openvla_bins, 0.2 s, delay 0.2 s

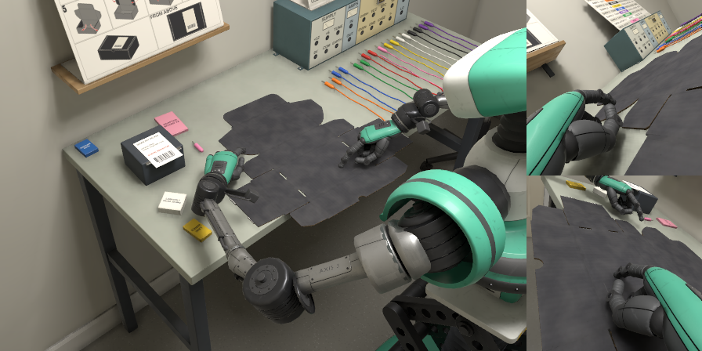R 270 -22 1511, -16 86 48, -99 -16 -3, 0, tips 33 78 94, 30 115 119, 5 40 64, -10 37 59, -22 37 55. L -72 -5 1489, 17 23 96, -11 97 -21, 0, tips 33 -78 95, 29 -110 122, 5 -40 64, -10 -38 59, -22 -37 55. Base. Camera 1862, 0 -73 -68

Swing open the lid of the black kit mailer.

128 128 128 128 128 128 0 128 128 128 128 127 129 128 128 128 128 128 128 128 128 128 139 133 110 104 133 138 0 128 128 128 128 128 128 128 128 128 128 128 128 128 128 128 128 128 128
